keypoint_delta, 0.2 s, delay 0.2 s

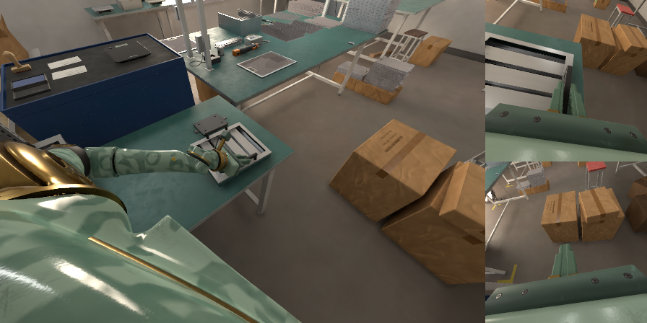R 531 346 95, 57 58 59, 72 0 -69, 0. L 11 510 406, 67 58 47, 59 -1 -81, 11. Base. Head 35 52. Camera 575, 0 79 62, 100 0 0

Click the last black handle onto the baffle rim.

R500500499497500504503500498 L500497500511501483488501514 B500500500
